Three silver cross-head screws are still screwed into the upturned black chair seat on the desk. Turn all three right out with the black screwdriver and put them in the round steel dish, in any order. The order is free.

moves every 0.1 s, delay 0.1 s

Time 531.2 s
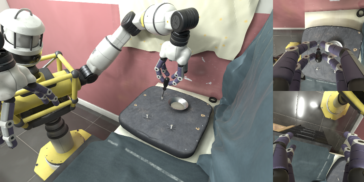C536 R389613361500600500524500597202t529383735i529616735m471616735r471384735e311583291 L547609440497596527590514458012t529519735i529482735m471478735r471524735e493552518

L490503501503455489500e499500502
L490503500503455489500e500500501
L490503498503455489500e500500500
L491504496502455490500e500500498
L492505495502455490500e500500497
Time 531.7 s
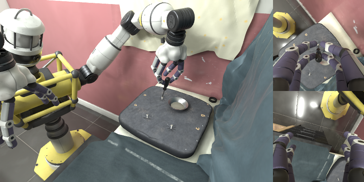C536 R389613361500600500524500597202t529383735i529616735m471616735r471384735e312584291 L541609440495596527588491547012t529519735i529482735m471478735r471524735e492551520

L493505494503455490500e500500496
L494505492503455490500e501500495
L495506491502456490500e501501495
L497506491502461491500e507507497
L499505493502467493500e516515499
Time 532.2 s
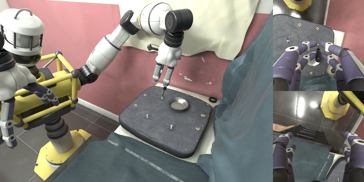C536 R389613361500600500524500597202t529383735i529616735m471616735r471384735e312584291 L537610435493597525523477595012t529519735i529482735m471478735r471524735e492551518

L501505496501478496500e515515500
Le508509501
L500504500
L501504500500499501500m500548475
hold
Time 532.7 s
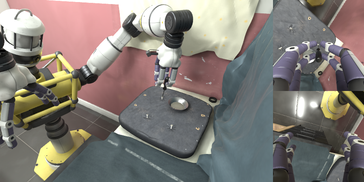C536 R389613361500600500524500597202t529383735i529616735m471616735r471384735e312584291 L537610433493597525497475597012t529519735i529482735m471478735r471524735e495554518

hold
hold
hold
L501501503500511503500
L501498506499523506500e505505503
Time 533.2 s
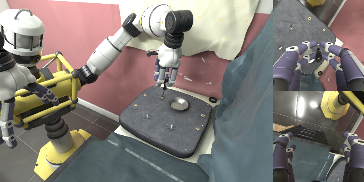C536 R389613361500600500524500597202t529383735i529616735m471616735r471384735e312584291 L537610434493597525499475597012t529519735i529482735m471478735r471524735e495554518

L503497508498532509500e500500503
L503497509498538511500e497496502
L504498509499541511500e496495501
L506498508499542510500e496495500
L508498507499542510500e496496500
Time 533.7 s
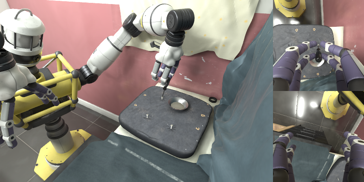C536 R389613361500600500524500597202t529383735i529616735m471616735r471384735e312584291 L539609439493596527571486569012t529519735i529482735m471478735r471524735e495554520

L509499505499542510500m500548474e497497499
L510500504498543510500e499499499
L510500502498544510500e500500499
L511500501498544510500e501501498
L510501499499544510500e502502497
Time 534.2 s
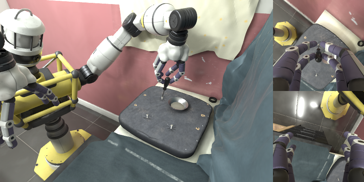C536 R390613361500600500524500597202t529383735i529616735m471616735r471384735e312584291 L544609441495596528600504503012t529519735i529482735m471478735r471524735e495554519

L510501497499543510500e503504497
L510501495498544510500e504504496
L509502494498545511500e505505497
L508503492498545511500e506506496
L506503491498545510500e506506496
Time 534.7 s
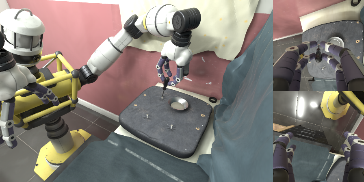C536 R390613361500600500524500597202t529383735i529616735m471616735r471384735e311583291 L550609438498596527558523422012t529519735i529482735m471478735r471524735e498557516

L504503490498547511500e506507496
L503503489498546511500e505506496
L501503489497547512500e505506496
L498503489498547512500e504506497
L496503489498547512500e504506498
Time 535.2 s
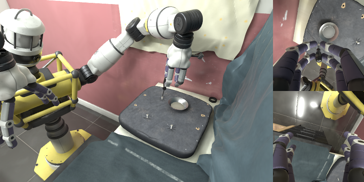C536 R389613361500600500524500597202t529383735i529616735m471616735r471384735e312584291 L551611432499597524478523405012t529519735i529482735m471478735r471524735e501560514

L494502491498546511500e504504498
L493502492497547512500e503503499
L491502493497548512500e502502501
L490501494498547512500e500501500
L488500497498547512500e499499500
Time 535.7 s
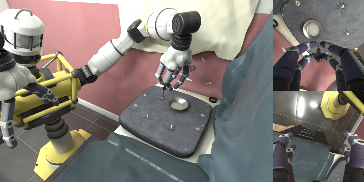C536 R389613361500600500524500597202t529383735i529616735m471616735r471384735e312584291 L547612427497598522405505468012t529519735i529482735m471478735r471524735e503562513

L488500498498547512500e499498501
L489499501498546512500e497496502
L490498503498545512500e496495503
L490499504499543511500e496495503
L492499505499536510500e497496503
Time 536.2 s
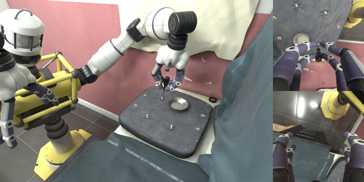C536 R390613361500600500524500597202t529383735i529616735m471616735r471384735e312584291 L541612428495598521412485546012t529519735i529482735m471478735r471524735e502561515

L495500504499525507500e498497503
L500503501500501501500e500501501
L504505498501479495500e503504498
L509506495502461490500e499499496
L512506496502450488500e493491494
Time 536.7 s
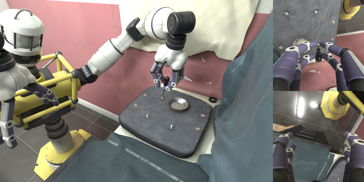C536 R389613360500600500524500597202t529383735i529616735m471616735r471384735e312584291 L540612428494597522417483553012t529519735i529482735m471478735r471524735e501560515

L513505498502447487500e489488495
L514504500502446486500e488488497
L513504502501449486500e488488499
L512503505501451487500e488488501
L511502508501452487500e493493504
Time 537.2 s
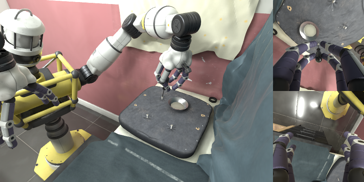C536 R389613361500600500524500597202t529383735i529616735m471616735r471384735e312584291 L547612428497597523413508451012t529519735i529482735m471478735r471524735e494552510

L510502509501452486500e499498508
L508501510501452486500e502501509
L506501511501454487500e502502509
L504501512502454488500e502502508
L502501512502454488500e501501508
